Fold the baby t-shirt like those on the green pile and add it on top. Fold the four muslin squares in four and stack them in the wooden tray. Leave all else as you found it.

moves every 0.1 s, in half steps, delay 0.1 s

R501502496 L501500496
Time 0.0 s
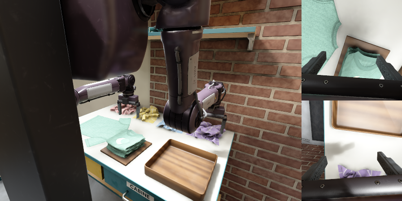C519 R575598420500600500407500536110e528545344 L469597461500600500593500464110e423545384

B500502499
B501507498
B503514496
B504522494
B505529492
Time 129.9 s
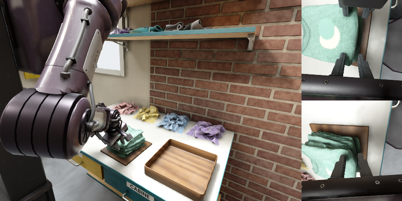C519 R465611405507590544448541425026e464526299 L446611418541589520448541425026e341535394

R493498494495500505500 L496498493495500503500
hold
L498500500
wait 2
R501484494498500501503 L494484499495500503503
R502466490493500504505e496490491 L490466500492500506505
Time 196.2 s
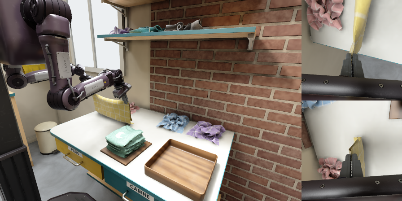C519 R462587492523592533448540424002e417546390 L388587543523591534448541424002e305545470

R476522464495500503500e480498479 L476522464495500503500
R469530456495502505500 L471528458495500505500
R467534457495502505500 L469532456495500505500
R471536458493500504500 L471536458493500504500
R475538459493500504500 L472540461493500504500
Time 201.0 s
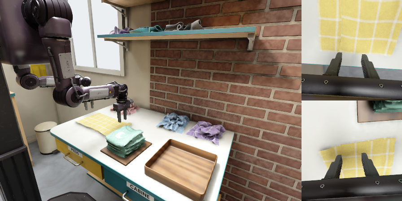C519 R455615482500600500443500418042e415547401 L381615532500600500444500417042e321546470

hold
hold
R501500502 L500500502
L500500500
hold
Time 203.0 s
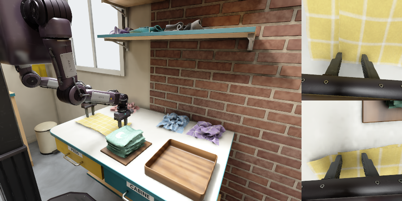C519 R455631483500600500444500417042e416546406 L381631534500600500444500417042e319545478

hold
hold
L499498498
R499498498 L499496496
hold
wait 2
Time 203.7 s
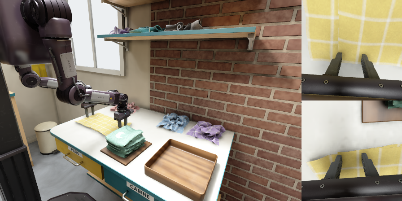C519 R455631483500600500444500417042e416546406 L380631534500600500444500417042e319545478

L500500498
R500502498 L500502498
R500506498 L499502498
R499506498 L498502500
R499504498 L499504498
R499506498
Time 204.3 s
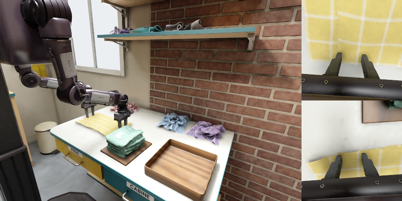C519 R455632483500600500444500417042e416546407 L380632534500600500444500417042e319545478

R499504498498500500496 L500502500502500500496
L500502500
R499504498500500500496 L500502498500500500495
hold
L499504498
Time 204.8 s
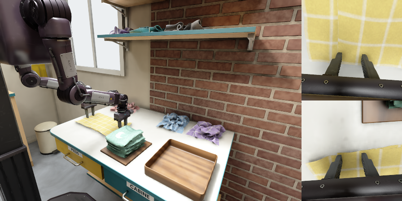C519 R455632483500600500444500417042e416546407 L381632534500600500444500417037e319545478

hold
R499504498500500500495 L499504498500500500496
L499502498
R497504495500500500496 L497502495500500500496
L497504495
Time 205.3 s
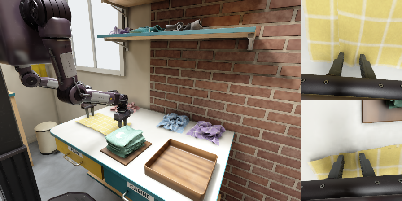C519 R455632483500600500444500417033e416546407 L381632534500600500444500417033e319545478

R497504493500500500495 L497504495500502500495
R496504493
R497504493500500500496 L495504495500500500496
R497504493 L496504493
R497504493500500500496 L496504493500500500496
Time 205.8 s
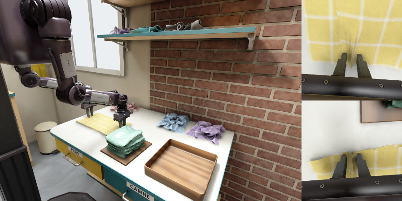C519 R454632482500600500444500417021e416546406 L380632533500600500443500418021e319545478

hold
R497504493500500500496 L497504495500500500496
R496506493 L496504493
R497506493498500501494 L496504493500500500493
R496506493498500501494 L496506493500500500494
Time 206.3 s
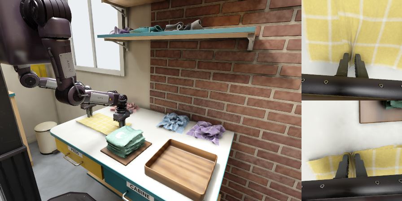C519 R454632482501600501444501417013e415546405 L380632533500600501443501418013e318545477

R497506493500500500495 L497506495500500500495
L495504495
R497506493 L496504493
R496506491 L496506493
hold
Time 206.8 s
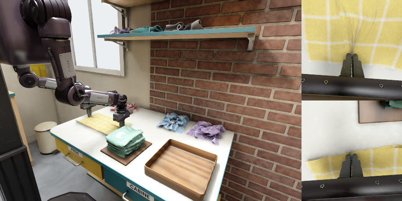C519 R454632482500600500444501417002e415546405 L380632532501600501443501418002e318545477

hold
hold
hold
R497494493498502501500 L495494495497500503500
R499482496495502503500 L497482495495500505500
R503470503495500505500 L501472502493500504500
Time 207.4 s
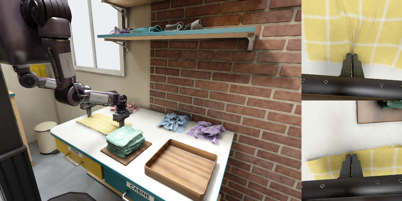C519 R453632481500600500444500417002e415547404 L379632532500600500443500418002e318545477

R506468508493500504500 L504466507493500504500
R509474514493500504500 L509472514493500504500
R514480520493500504500 L516480520493500504500
R517486524493500504500 L519488525495500505500
R518494527495500503500 L520496527495500503500
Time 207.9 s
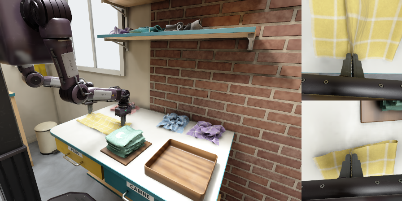C519 R456625484496600493444492418002e418546410 L381625535495600493444492418002e325544479

R519510525500500500500 L516510526500500500500
R516526520505500497500 L514524520505500497500
R507528512507500496500 L506528512507500496500
R503522505510500494500 L503522505510500494500
R502516500510500494500 L500516500510500494500
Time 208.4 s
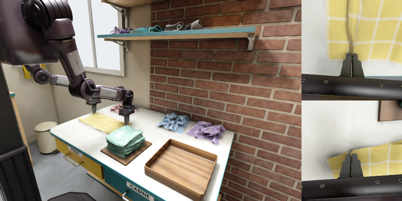C519 R460629491497600495444494418002e422544417 L386630542496600495443494418002e329542486

R501518494507502496500 L500510500507500496500
hold
L502500500
R500500498
hold
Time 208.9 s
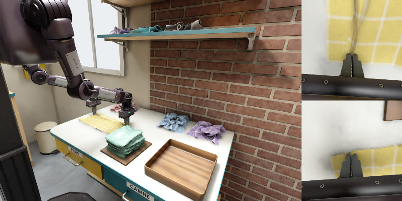C519 R461632491499600499443499418002e422544416 L386632542499600499443499418002e327542486

hold
hold
hold
L496500499
hold
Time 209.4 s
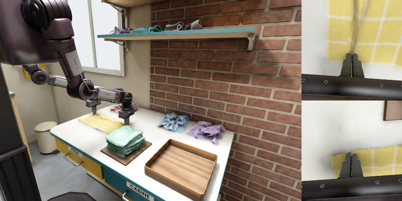C519 R461632491499600499443499418002e422544416 L386632542499600499443499418002e327542486

hold
L499498498
hold
R500494498502500499500 L498494500502500499500
R500488498505498495500 L500486500505500495500
R500482500508498492500 L500478500510500494500
R500476500512500491500 L500474500512498493500
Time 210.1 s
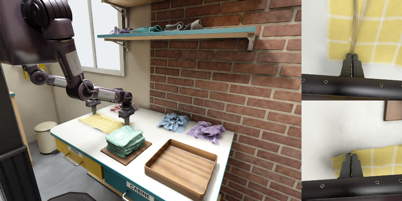C519 R461630491501600501443501418002e421545414 L386631542501600501443501418002e326543485

R500476502514500491500 L501476502514498491500
R500482502514500491500 L501480502515500489500
R501488504512500491500 L501488502515500489500
R501494502512500491500 L504494501515500489500
R501500502515500489500 L503500503515500489500
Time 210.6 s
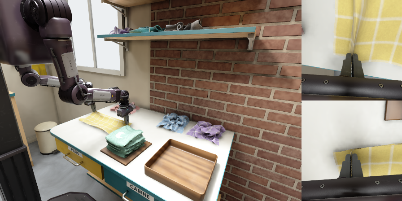C519 R461625492510599513444516419002e418546406 L386625543509599514445517418002e316544481

R501502502517500490500e486502482 L501502502515500489500
R502506500514500491500 L502506500514500491500
R502510500514500491500 L502510500512500491500
R500516498510500492500 L500514498510500492500
R497522495 L497522493
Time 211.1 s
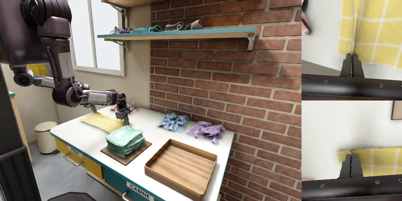C519 R462627493518595527446532422002e415547401 L387627544518595527447532421002e309543480

R497520495 L496520493
hold
R499500498
hold
hold
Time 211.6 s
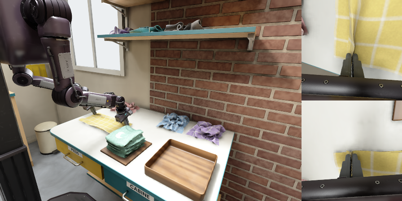C519 R461631493520594528447534422002e415547400 L387630543520594529448535422002e308543480

hold
hold
L502500500
hold
hold
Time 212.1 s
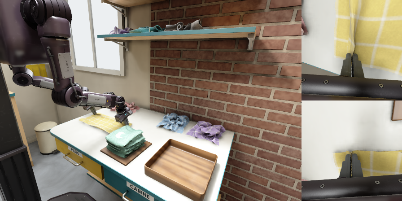C519 R461631493520594528447534422002e415547400 L387631544520594529448535422002e308543481

hold
R499498498497500503510 L499498496497502503510
R499498498492500506511 L501496496492502506511
R501498502488498509500 L502496500488500509500
R503498505485498513524 L501498504483500512518
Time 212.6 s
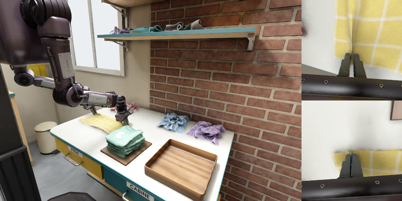C519 R461630493515596523446527420010e416546403 L387630543516596523446528421013e312543482

R505496505483500512500 L503498507481500512500
R505496505483500512514 L506496508483500512513
R506496508483500512500 L506494508482500514500
R506496510483500512505 L508494508483500512505
R506496510485500511500 L508496508486500509500
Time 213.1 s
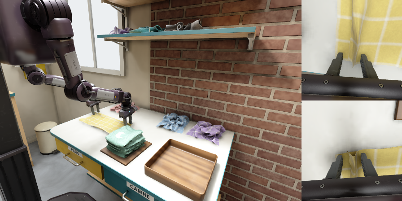C519 R463630495505600508444509418044e420545413 L389630546505600507444509418044e323542486

R505496505488500507500 L505496505488500507500
R502496500
hold
R499498496 L497498497
hold
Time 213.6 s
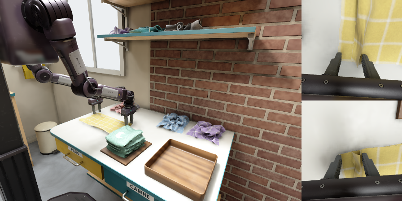C519 R464630496500600501444501417044e424542420 L390630547500600500443500418044e330540490

R500498498500500500508 L500498500500500500508
R500484500 L500484498
R499464498500500500519 L499464496500500500519
R494446492500502500500 L496446489
R487434487498502500526 L495434485500500500509
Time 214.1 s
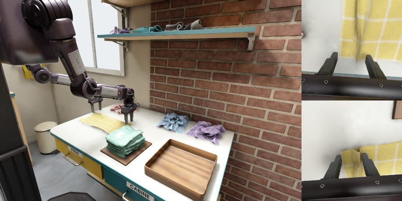C519 R464624496500600501444501417048e424543419 L390624547500600500443500418063e329541489

R481428483 L493430478
R476430480500500500507 L491430469500500502507
R467436474 L489434460
R462438471500500502504 L486438454500500500503
R464448471 L486448454
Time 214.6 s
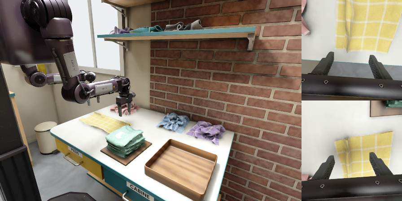C519 R457606491500600500443500418080e419546409 L387606539500600500443500418080e329544477

R469462474 L487462460
R479480485 L493480476
L498494491
R500500500
hold
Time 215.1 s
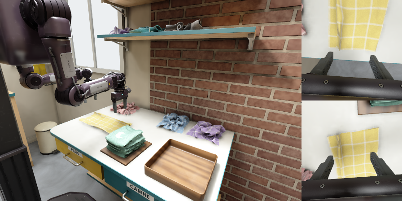C519 R451599487500600500443500418080e416546403 L385599532500600500443500418079e331546466

L499498498
B500498505
B500493515
B500487527
B501481539
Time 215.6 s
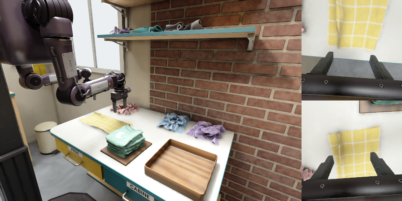C519 R450599489500600500446500416080e418546403 L383599532500600500446500416079e331546465

B502476549
B502472558
B502469564
B502467570
B503465573
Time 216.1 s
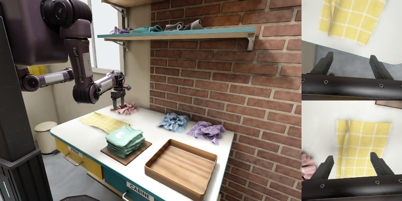C519 R446599500500600500465500406080e431546409 L371599528500600500465500406079e334546452

L500498498 B503465575
B503465574
B503466571
B503469566
B502472560
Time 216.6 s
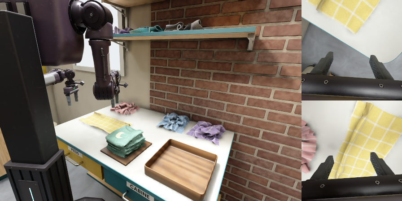C519 R436599513500600500493500400080e447546422 L356599519500600500493500400079e342546436

B501476551
B501481540
B501486529
B500491518
hold
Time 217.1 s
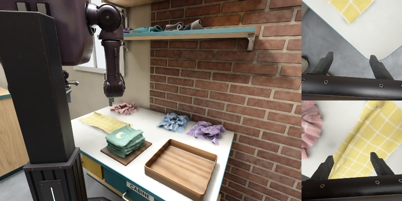C519 R429599520500600500509500400080e456546433 L349599512500600500509500400079e350546426

hold
hold
hold
R500498498
hold
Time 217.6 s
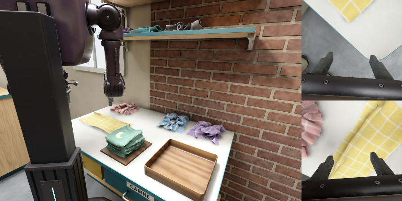C519 R428599519500600500509500400080e456546433 L348599512500600500509500400079e350546426

hold
hold
L503500497
R499504498500494500500 L514504491500494498500
R495510495500486500500 L530510486503486497500
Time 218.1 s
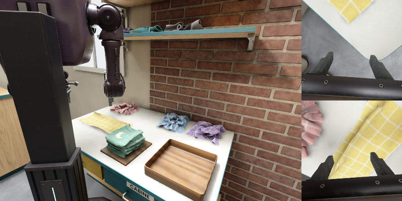C519 R429599519500600500510500401080e456546433 L349599511500600500510500401079e350546426

R494516492500480500500 L549516483503480495500
R494520492500474500500 L559520477504474493500
R494522492502472500500 L563522476506472491500
R492522492502472500497 L565522476506472491500
R492524492500472500500 L563522476504472491500
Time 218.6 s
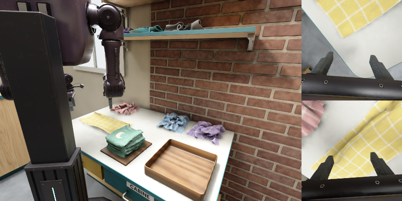C519 R427604518500600500532500405080e455547432 L364605506506600505532503405079e348547418

R494524492500472500500 L563522476504472491500
R493522494500472500500 L563522476506474493500
R492522492500472500500 L563522476506474493497
R491520494500472500500 L563522478504472491500
R492522492500472500500 L563522478504472491500
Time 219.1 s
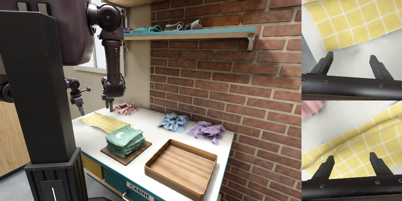C519 R424612516500600499559499419077e456547432 L384612500512599512559503419079e342547411

R491522494502474500500 L563522476506474491500
R494522492500474500500 L561522475506474491500
R493520494500472500500 L561522475504472491500
R491520494500472500500 L561520477504472493500
R493518494502478500500 L551516483505478495500
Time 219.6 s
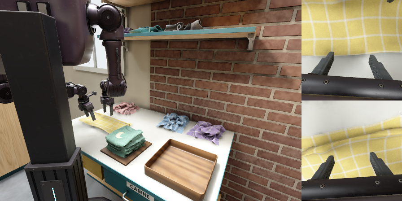C519 R422618515500600500576500436077e457546434 L399618494515597519577501436076e340546411

R495512495502484500500 L536512488503484495500
R497506495500492500500 L519506490501492496500
hold
L499500498
hold
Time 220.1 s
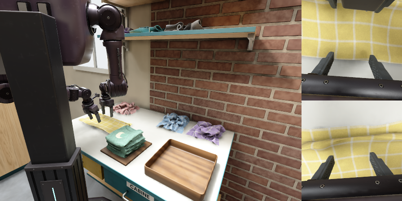C519 R421620514500600500582500443077e458546435 L406620492515596523583500444076e341547412

hold
hold
R500508498 L500508498
R501520496 L502520500500500502500
R501532496 L504532501498500501500
R501538496 L505538503498500501500
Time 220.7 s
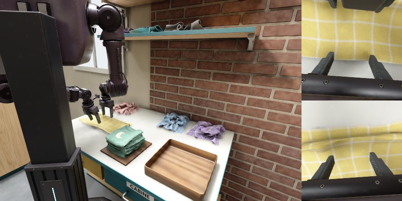C519 R421622514500600500582500443077e459546435 L406622492515596522583500444076e341547413

R502532499 L503534503498500501500
R501524496 L502524500
R499512496 L500510498
hold
hold
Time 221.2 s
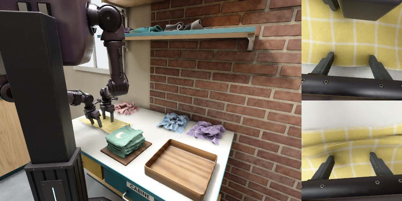C519 R422630514500600500582500443077e459546437 L407630493514597520583500444076e345547416

L499500498
hold
R500502498 L500502500500500502500
R500506498 L502506500
R500508498500498502497 L502508500
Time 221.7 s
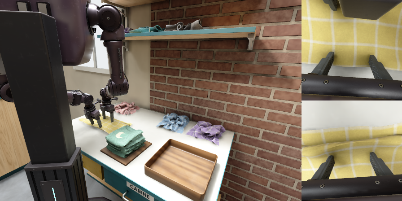C519 R422631514500600500582500443077e459546437 L407631493514597520583500444076e345547416

R499506498500498502509 L500508498
R498504500500500500500 L500508498
R498506500500500498492 L499508498500502500493
R499508498
R500510498
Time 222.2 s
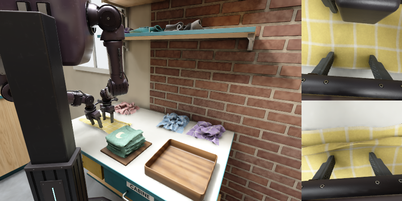C519 R422632514500600500583500444076e459546439 L408632493514597520582500443076e346547417

hold
R501508496
hold
R501506496500502500494 L499508498500500500494
hold
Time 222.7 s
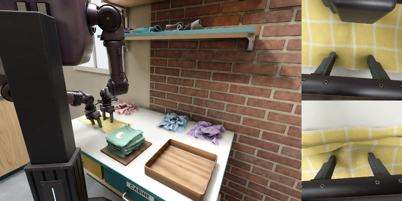C519 R421632514500600500583500444069e459546439 L408632493514597520582500443070e346547417

R501506496500500500494 L497508497500500502494
hold
R503508497500500502494 L497508495500500500494
hold
R501508496500500500494 L497508495500500502494
